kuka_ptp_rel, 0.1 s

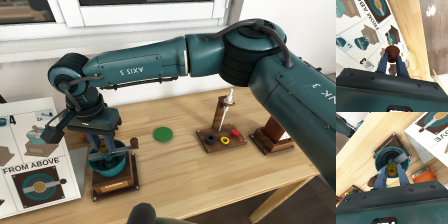R joints 103 -6 -99 81 -76 82 -77, 392 121 157, 0 0 -100, 31 95 0, 29. L joints 118 91 -94 125 -91 110 -92, 327 431 251, 13 21 -97, -84 54 0, 23. Torso joints 384. Base. Head -8 41. Camera 113 -12 500, 75 -10 -66, -14 -99 0

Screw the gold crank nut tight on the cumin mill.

R: PTP_REL {A1 0.57, A2 -0.15, A3 -0.65, A4 -0.07, A5 0.73, A6 -0.56, A7 11.65}
R: GRIP(0.0)
L: GRIP(0.0)
